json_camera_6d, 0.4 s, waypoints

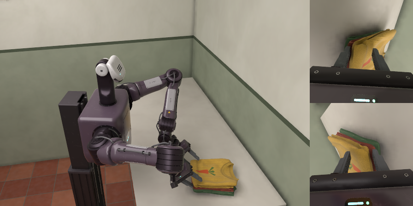R 198 388 1374, 75 53 40, -66 60 44, 50. L 206 313 1504, 74 65 18, 67 -66 -35, 50. Base. Camera 1087, -2 -87 -49
{"right": {"position": [0.198, 0.388, 1.374], "rotation": [0.004, 0.593, -0.805, -0.662, 0.605, 0.442], "gripper": 0.050}, "left": {"position": [0.206, 0.313, 1.504], "rotation": [0.111, -0.382, 0.917, 0.667, -0.656, -0.354], "gripper": 0.050}, "base": [0.000, 0.000, 0.000]}

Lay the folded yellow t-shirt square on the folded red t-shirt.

{"right": {"position": [0.184, 0.383, 1.372], "rotation": [0.004, 0.594, -0.805, -0.663, 0.604, 0.443], "gripper": 0.050}, "left": {"position": [0.192, 0.309, 1.502], "rotation": [0.110, -0.381, 0.918, 0.665, -0.658, -0.353], "gripper": 0.050}, "base": [0.000, 0.000, 0.000]}
